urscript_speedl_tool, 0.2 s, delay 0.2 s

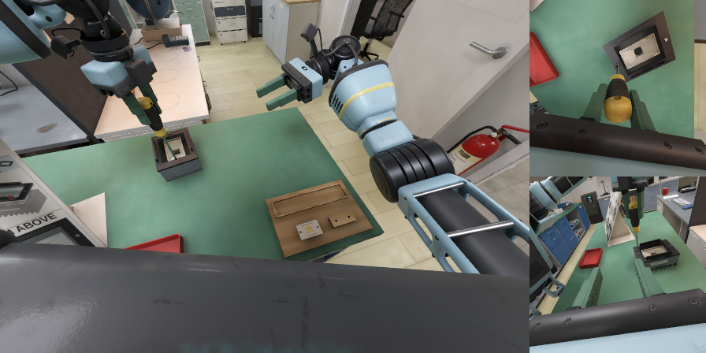R 4 241 403, -88 26 -40, -41 0 91, 50. L -269 254 359, -1 100 -1, 25 1 97, 33. Base. Head 4 55. Camera 488, 0 82 58, 100 0 0

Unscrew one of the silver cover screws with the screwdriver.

speedl(in_tool([0.000, 0.000, 0.000, 0.00, 0.00, 0.00]), a=5) # right
rq_move(139) # right
speedl(in_tool([-0.006, -0.008, -0.001, -0.02, -0.03, 2.11]), a=5) # left
rq_move(254) # left
set_base([0.000, 0.000, 0.00])
set_head([0.00, 0.00])
